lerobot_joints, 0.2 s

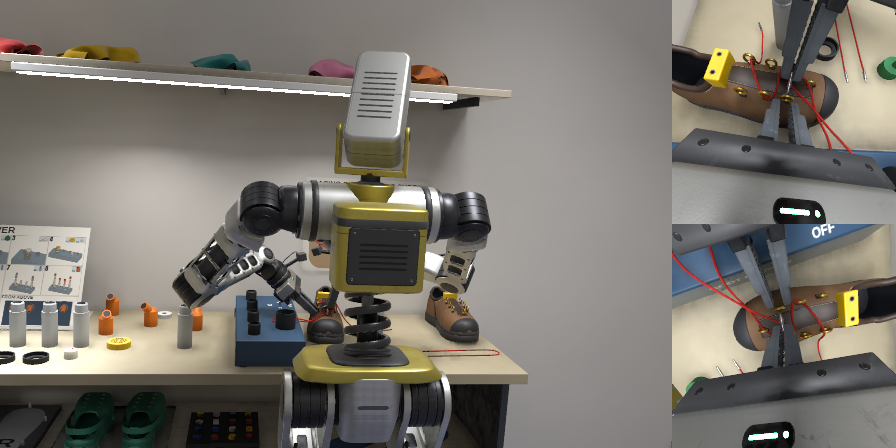R joints 51 16 -62 97 48 -90 -21, 452 6 104, 20 23 -95, 98 -10 18, 4. L joints 35 31 -43 90 82 -68 -69, 461 55 82, 4 -73 -68, -98 11 -17, 13. Torso joints 455. Base. Camera -1253 268 554, 98 -15 -13, -15 -99 6
{"right_j1.pos": 50.7, "right_j2.pos": 16.4, "right_j3.pos": -61.5, "right_j4.pos": 97.2, "right_j5.pos": 48.2, "right_j6.pos": -89.8, "right_j7.pos": -20.6, "right_grip.pos": 4, "left_j1.pos": 34.7, "left_j2.pos": 31.1, "left_j3.pos": -42.8, "left_j4.pos": 90.1, "left_j5.pos": 82.1, "left_j6.pos": -68.3, "left_j7.pos": -69.4, "left_grip.pos": 12, "t1.pos": 454.7, "forward.pos": 0.0, "left.pos": 0.0, "turn_left.pos": 0.0}

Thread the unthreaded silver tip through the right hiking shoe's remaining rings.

{"right_j1.pos": 50.8, "right_j2.pos": 14.9, "right_j3.pos": -62.2, "right_j4.pos": 95.5, "right_j5.pos": 47.5, "right_j6.pos": -89.2, "right_j7.pos": -20.5, "right_grip.pos": 0, "left_j1.pos": 34.8, "left_j2.pos": 31.1, "left_j3.pos": -42.9, "left_j4.pos": 90.2, "left_j5.pos": 82.0, "left_j6.pos": -68.4, "left_j7.pos": -69.2, "left_grip.pos": 12, "t1.pos": 454.7, "forward.pos": -0.1, "left.pos": 0.0, "turn_left.pos": 0.0}
